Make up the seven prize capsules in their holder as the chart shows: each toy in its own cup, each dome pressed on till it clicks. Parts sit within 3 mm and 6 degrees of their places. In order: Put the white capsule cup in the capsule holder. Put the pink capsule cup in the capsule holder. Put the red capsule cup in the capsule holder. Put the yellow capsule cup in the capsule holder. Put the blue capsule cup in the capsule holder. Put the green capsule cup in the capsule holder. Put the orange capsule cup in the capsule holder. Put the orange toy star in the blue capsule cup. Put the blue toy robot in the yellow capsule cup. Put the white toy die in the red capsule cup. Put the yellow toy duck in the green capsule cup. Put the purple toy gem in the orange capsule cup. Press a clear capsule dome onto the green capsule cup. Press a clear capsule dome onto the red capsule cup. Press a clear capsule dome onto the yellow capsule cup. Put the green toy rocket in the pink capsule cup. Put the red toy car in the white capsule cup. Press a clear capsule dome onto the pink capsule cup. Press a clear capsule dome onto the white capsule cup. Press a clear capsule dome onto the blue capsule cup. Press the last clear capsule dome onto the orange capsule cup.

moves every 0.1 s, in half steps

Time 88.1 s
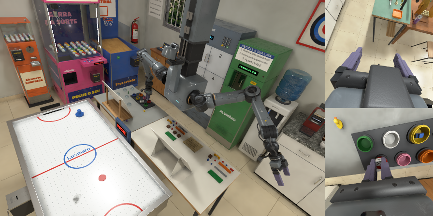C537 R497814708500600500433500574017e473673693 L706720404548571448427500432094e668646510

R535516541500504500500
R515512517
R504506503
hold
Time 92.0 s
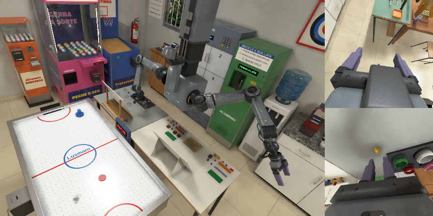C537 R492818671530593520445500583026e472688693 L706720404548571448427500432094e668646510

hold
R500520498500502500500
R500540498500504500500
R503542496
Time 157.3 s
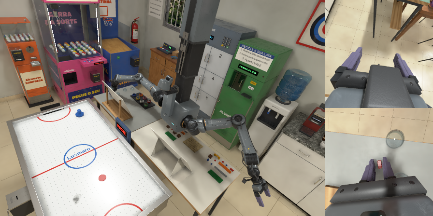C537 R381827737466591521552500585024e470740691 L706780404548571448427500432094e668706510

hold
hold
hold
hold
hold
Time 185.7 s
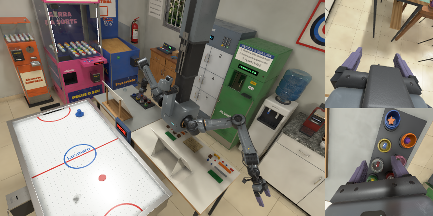C537 R473809713480598508536500593068e478682660 L706780404548571448427500432094e668706510

R429498572502512502500e489524526
R427504576502512502500e491528535
R427506576502512502500
R427508576502512502500
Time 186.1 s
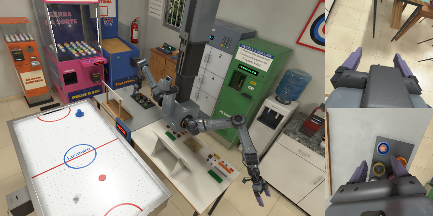C537 R458809729480597510544500590068e476688668 L706780404548571448427500432094e668706510

R427508574502512502500
R427510574502512502500
R427512574504512503500
R427512574503512505500
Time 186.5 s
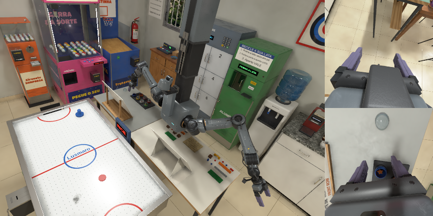C537 R439812748479597513553500585068e475697677 L706780404548571448427500432094e668706510

R429514574501512504500
R429516574502512502500
R430520570504512503500
R437526565504512503500
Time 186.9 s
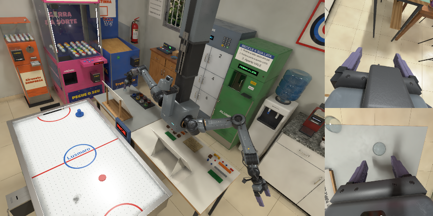C537 R424815763479596516561500579068e475713688 L706780404548571448427500432094e668706510

R455526546502508502500
R482516521
R497508506
R500504502502500500500
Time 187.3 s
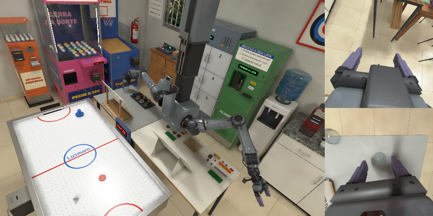C537 R420818768479596517563500578068e475723692 L706780404548571448427500432094e668706510

R500502500
hold
hold
R500518500
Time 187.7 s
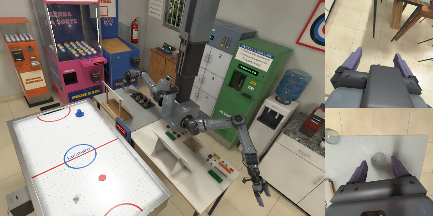C537 R420819768479596517563500578068e474723692 L706780404548571448427500432094e668706510

R498536500
R498542500
R500536500
R500530500
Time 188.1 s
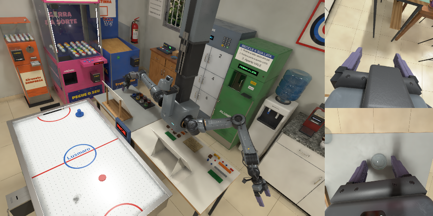C537 R419827768479596517563500578068e474729693 L706780404548571448427500432094e668706510

R500522500
R500512500
hold
hold
hold
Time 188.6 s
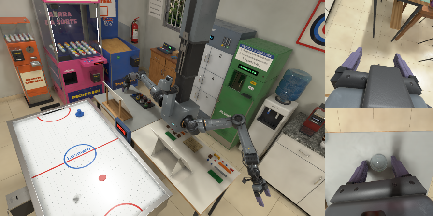C537 R419830768479596517563500578068e474731693 L706780404548571448427500432094e668706510

R500500500500500500471
hold
hold
hold
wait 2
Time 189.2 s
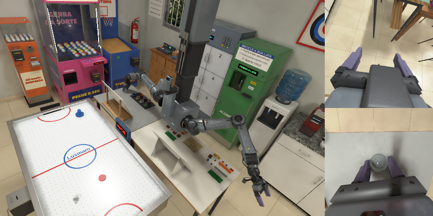C537 R419830768479596517563500578049e474731693 L706780404548571448427500432094e668706510

hold
hold
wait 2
R510478492
R524458480
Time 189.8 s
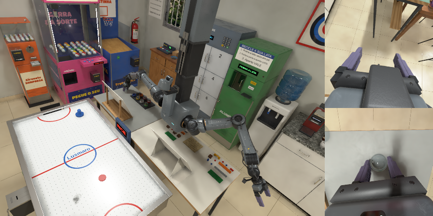C537 R420828767479596517563500578048e474729693 L706780404548571448427500432094e668706510

R542454461
R562464442e498406459
R574470432e499410453
R576476429e505420454
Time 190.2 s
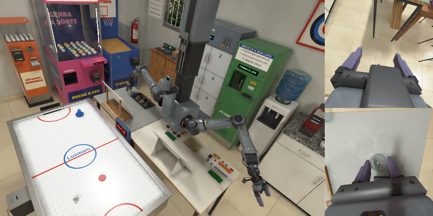C537 R435819754478596518563500578048e474709684 L706780404548571448427500432094e668706510

R576480431e508430457
R574484432e508442459
R569494438
R557506446
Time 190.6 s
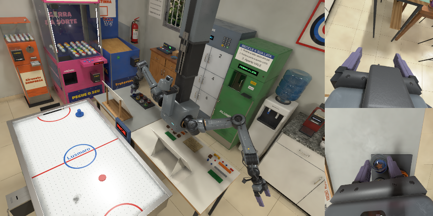C537 R449816741478596518563500578048e475695675 L706780404548571448427500432094e668706510

R535510468
R510508490
R500504502
hold
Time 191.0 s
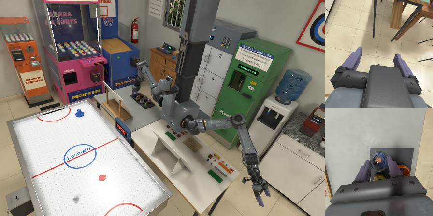C537 R453818737479596517563500578048e476694674 L706780404548571448427500432094e668706510

hold
hold
R498510500
R498518500
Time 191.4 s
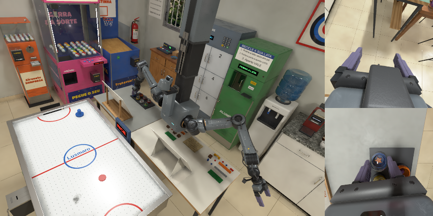C537 R453818737479596517563500578048e476695675 L706780404548571448427500432094e668706510

R500520500
R502518500
R502514500
hold
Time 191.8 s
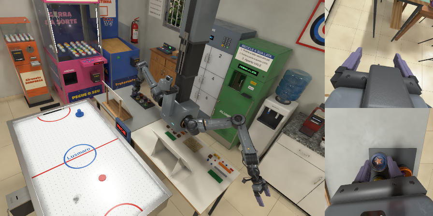C537 R453821737478596517563500578048e475696676 L706780404548571448427500432094e668706510

hold
hold
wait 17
R503498496
R503490496
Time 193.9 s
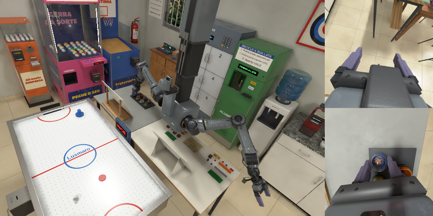C537 R453821737478596517563500578048e475696676 L706781404548571448427500432094e668706510

R500488500
R500492502
hold
hold
hold
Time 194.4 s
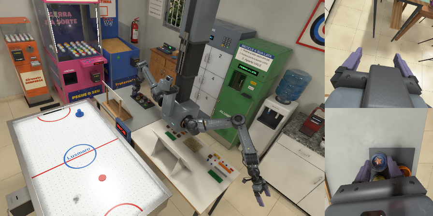C537 R453819737479596517563500578048e476695675 L706780404548571448427500432094e668706510

R500506500
R500512502
R500510500
R502504500
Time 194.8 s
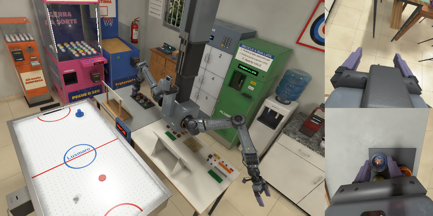C537 R453821737479596517563500578048e475696676 L706780404548571448427500432094e668706510

hold
R500500500
R500500500500500500519
hold
hold
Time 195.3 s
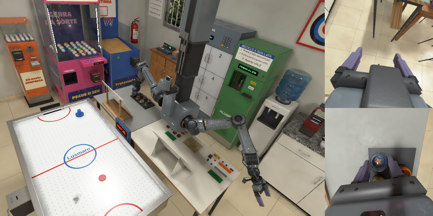C537 R453821737479596517563500578059e475696676 L706780404548571448427500432094e668706510

hold
hold
hold
R500496500
R500470500
